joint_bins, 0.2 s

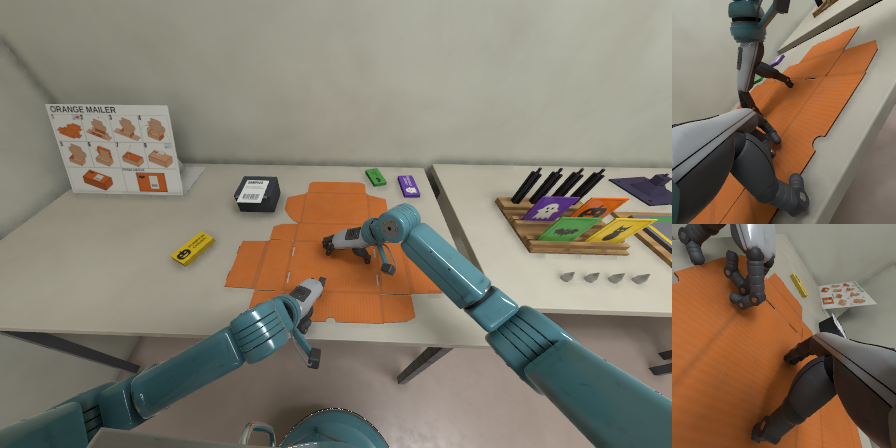R joints 49 12 -48 84 50 -66 -37, 531 8 15, 19 -2 -98, 20 98 2, 96, tips 14 -12 122, 19 101 125, 4 105 125. L joints 18 29 -52 131 -5 -80 44, 380 79 3, 10 -3 -99, -95 28 -11, 35, tips 19 -11 109, 16 -78 107, 6 -44 74. Torso joints 263. Base. Head 5 47. Camera 162 7 538, 68 6 -73, 9 -100 0

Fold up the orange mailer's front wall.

128 128 128 128 128 128 128 223 128 128 128 129 128 128 128 128 128 127 128 129 137 121 125 129 50 127 126 127 128 128 128 128 128 128 128 128 128 128 128 128
